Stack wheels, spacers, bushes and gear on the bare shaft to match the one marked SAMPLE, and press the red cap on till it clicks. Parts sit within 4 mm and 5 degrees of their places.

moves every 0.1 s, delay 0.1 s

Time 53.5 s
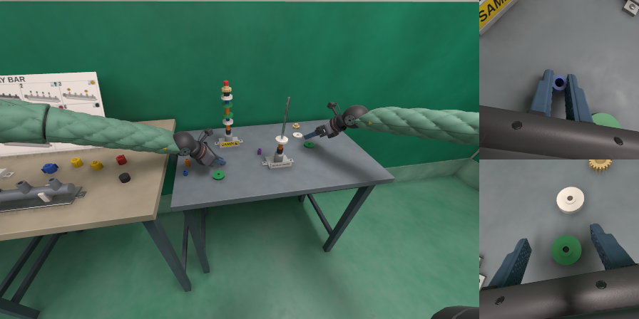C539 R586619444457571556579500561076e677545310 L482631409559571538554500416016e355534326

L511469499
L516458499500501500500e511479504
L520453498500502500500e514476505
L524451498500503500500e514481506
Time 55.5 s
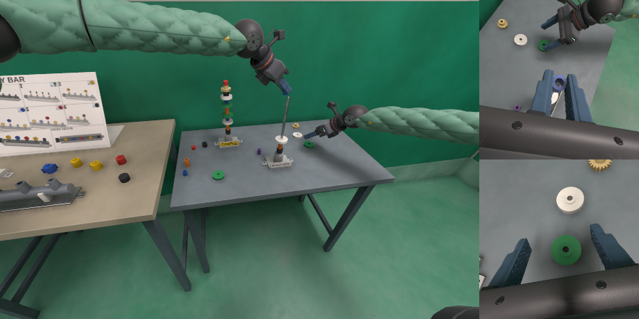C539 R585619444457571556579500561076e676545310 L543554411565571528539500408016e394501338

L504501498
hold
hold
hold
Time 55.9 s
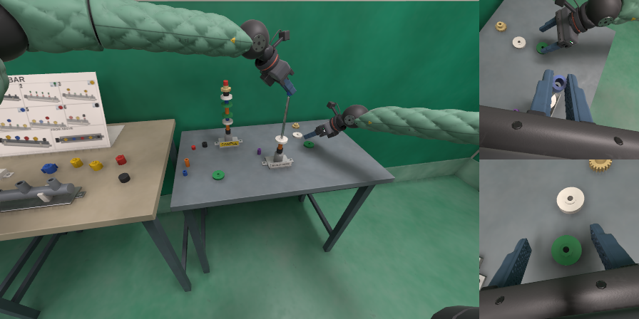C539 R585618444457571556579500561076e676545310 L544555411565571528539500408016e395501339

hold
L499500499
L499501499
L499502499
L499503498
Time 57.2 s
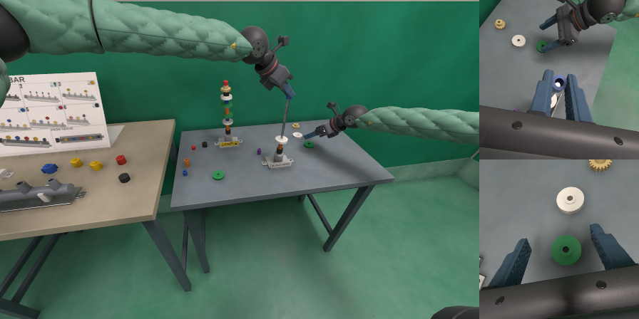C539 R585619444457571556579500561076e676545310 L544558411565571528539500408016e395502339

L499529499
L499539499
L500546499
L500549498e510524512
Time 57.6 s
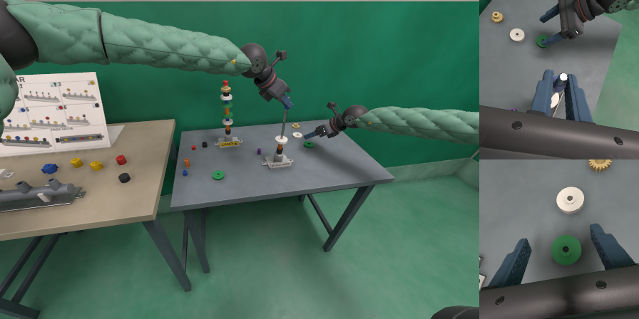C539 R585619444457571556579500561076e676545310 L544573411565571528539500408016e396509342

L499545498e510522511
L499540498e510523511
L499533498
L499526498
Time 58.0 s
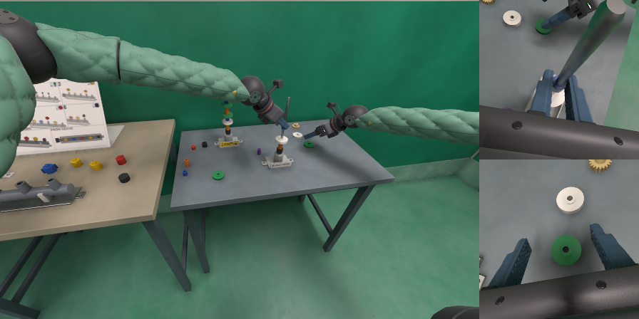C539 R585619444457571556579500561076e676545310 L544592411565571528539500408016e399514345

L499517499
L499510499500500500513
hold
L500499498
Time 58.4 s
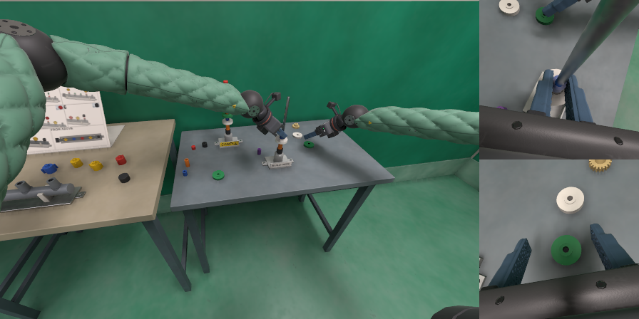C539 R585619444457571556579500561076e676545310 L544600411565571528539500408016e399517346

hold
hold
hold
L491498496
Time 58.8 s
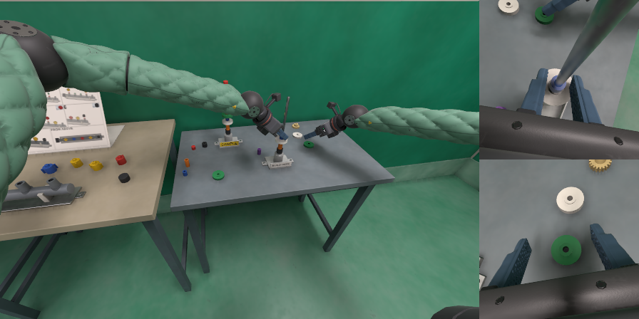C539 R585619444457571556579500561076e676545310 L544600411565571528539500408029e399517346

L482497492
L468498487500499500500
L457500482500498500518e467496486
L450503480500497500500e465494483
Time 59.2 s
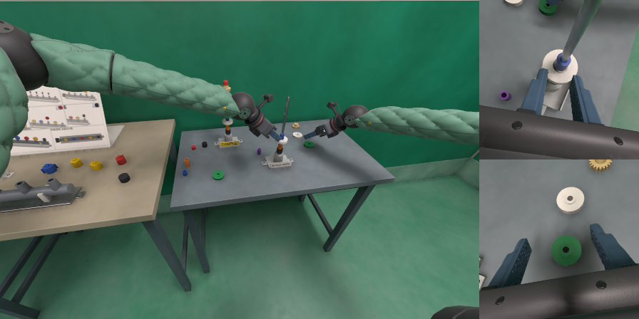C539 R585619444457571556579500561076e676545310 L531600406565571529541500409029e388513341

L450506481500497500535e465498483
L450511482500496500500
L450514483500495500513
L451516484500495501500
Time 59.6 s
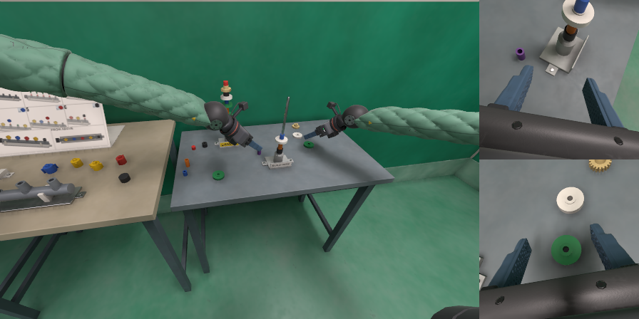C539 R586619444457571556579500561076e676545310 L510604399563570533546500411076e372511331

L451518484499496501500e466513482
L451522484499496500500e465516481
L455522485500496500500e468519482
L460522487e474518485
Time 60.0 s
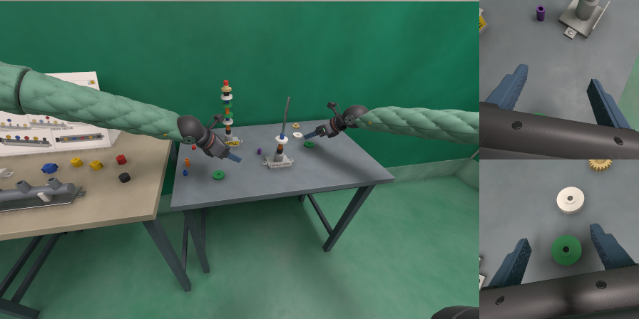C539 R586618444457571556579500561076e676545310 L490613393561571537552500414076e355517321

L469519489500499500500e482514489
L478513493
L487508495
L495503496
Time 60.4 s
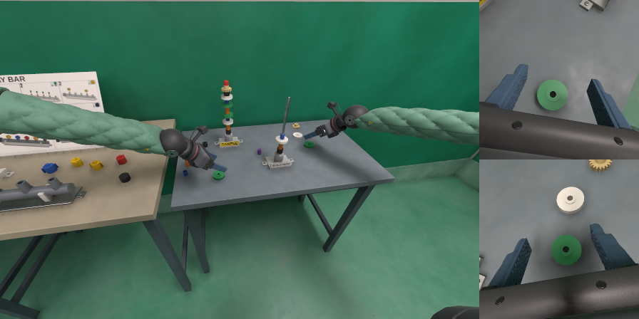C539 R586619444457571556579500561076e677545310 L480619390560571537553500415076e348522316

hold
hold
hold
L501508499500500500497
L502517499500500500492
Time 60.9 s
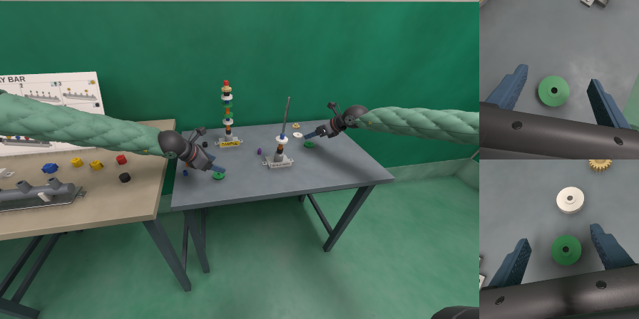C539 R586619444457571556579500561076e676545310 L479620390560571537552500415076e347523317

L502525499e506523512
L501525499e506523511
L501519499e505519509
L500511499e505512507
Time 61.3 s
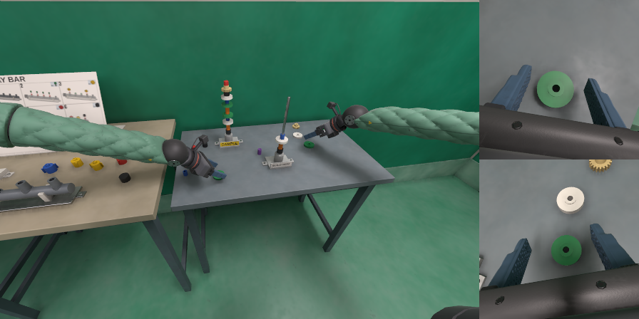C539 R586619444457571556579500561076e677545310 L480631389560571537552500415068e347533319

hold
L499500498
hold
L500499499500500500467
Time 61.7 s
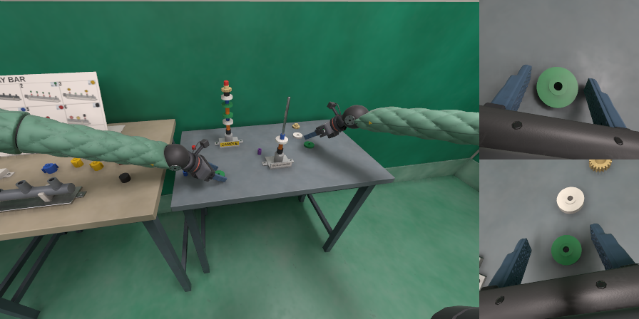C539 R586619444457571556579500561076e677545310 L480633390560571537552500415068e347535319

L500499499
hold
hold
hold
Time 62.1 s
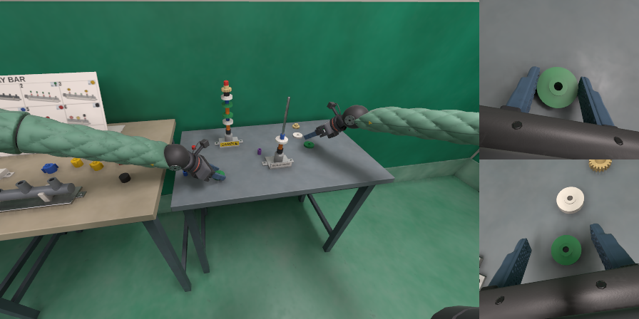C539 R586619444457571556579500561076e676545310 L480633390560571537552500415049e347535319

hold
L502491499
L505481500
L512467502e515470507
L518457505e524459510
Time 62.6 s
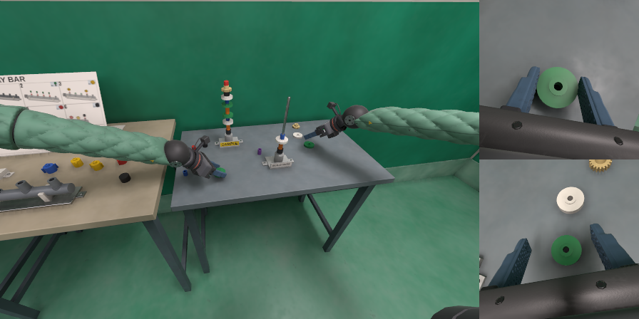C539 R586619444457571556579500561076e677545310 L483625390560571537552500415049e349529320

L522450507500501500500
L525449507500503500500
L526451507500503500500e528461508
L527452507500503500500e525472508
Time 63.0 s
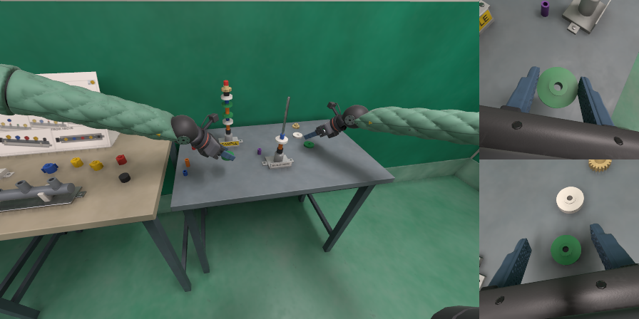C539 R586619444457571556579500561076e676545310 L493605394561571535550500413049e359509322

L528452508501503500500e521483508
L528453508501503500500e519493510
L530453508500503499500e518498512
L531453509500503499500
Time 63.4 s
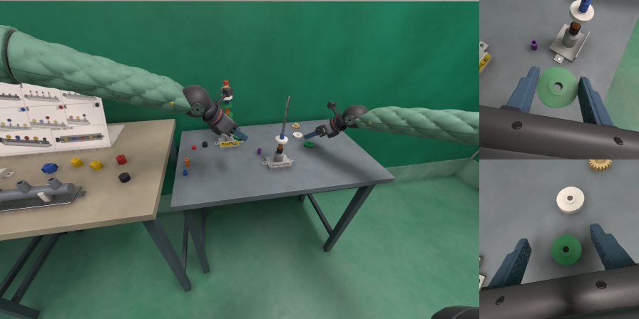C539 R586619444457571556579500561076e676545310 L506585398562571532546500411049e367501324

L533455510500503500500
L534456510500503500500
L535459510500503499500
L537459511501502499500
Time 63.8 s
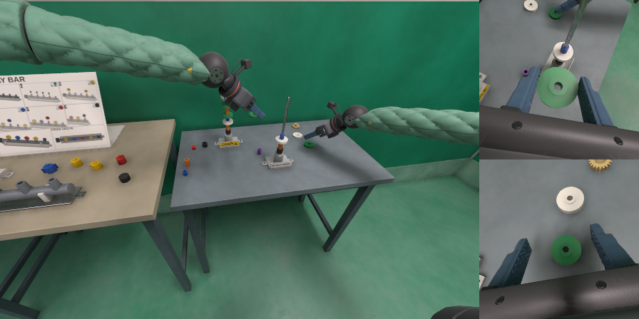C539 R586619444457571556579500561076e676545310 L520567403564571529542500409049e376500329

L539463512501502499500
L541468512500502500500e540500520
L539480511e541502519
L534491510e536505517
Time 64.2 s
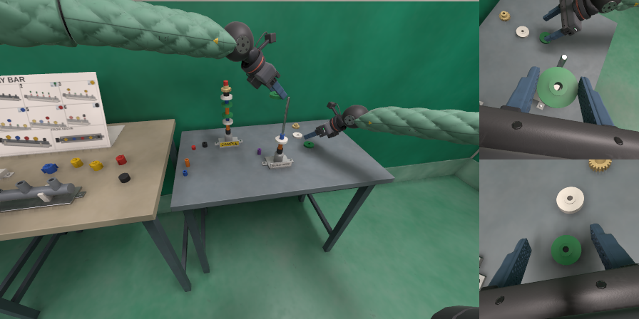C539 R586619444457571556579500561076e676545310 L538554409564571527539499408049e391497335

L522500507501500499500e526509514
L512503503
L504502500
hold
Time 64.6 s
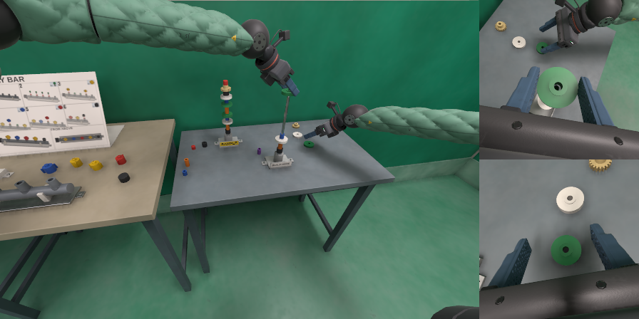C539 R585618444457571556579500561076e676545310 L545555411565571528539500408049e397497337

hold
hold
hold
L499500499
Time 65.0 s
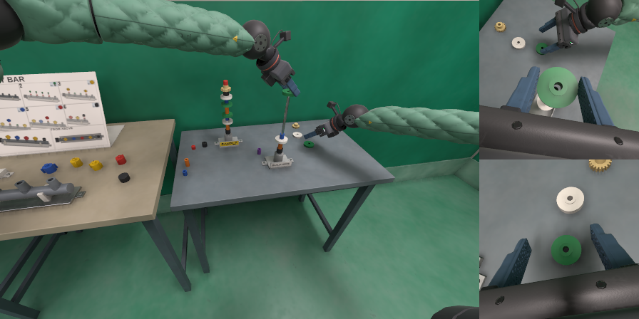C539 R585618444457571556579500561076e676545310 L545555411565571528539500408049e397497338

L498501499
L498502498
L499503498
L500504498
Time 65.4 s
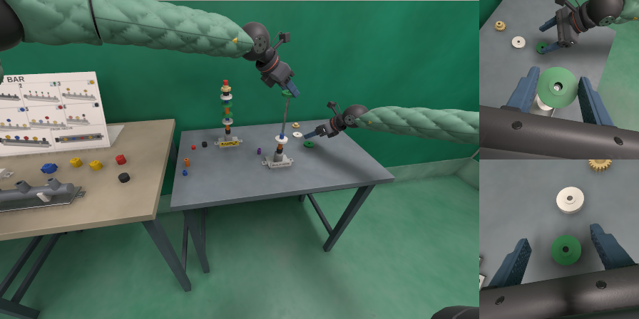C539 R585618444457571556579500561076e676545310 L545557411565571528539500408049e397497338

L499504499
L499502499
hold
hold
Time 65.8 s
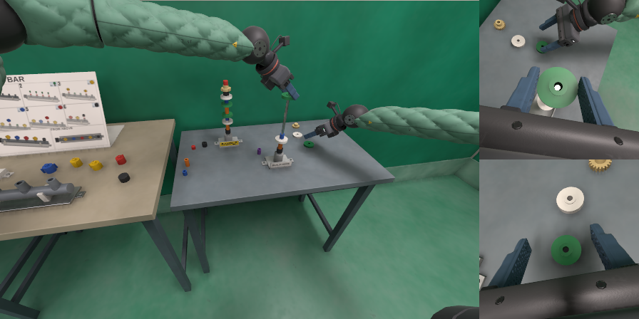C539 R585618444457571556579500561076e676545310 L545558411565571528539500408049e397498338

hold
L499507498
L499518498
L499533499
L499545499
